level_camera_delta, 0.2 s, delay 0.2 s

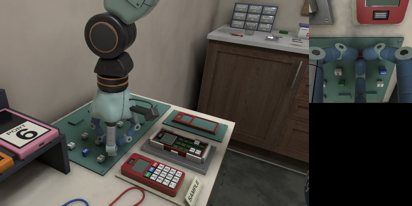R -71 332 411, -1 100 0, -84 0 -54, 9, tips 0 -13 133, 11 6 133, -11 6 134. Base. Camera 345, 3 46 89, 100 -6 0

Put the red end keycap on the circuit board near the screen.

R501496501500500500491t500504497i495497496m505497495 B500500500
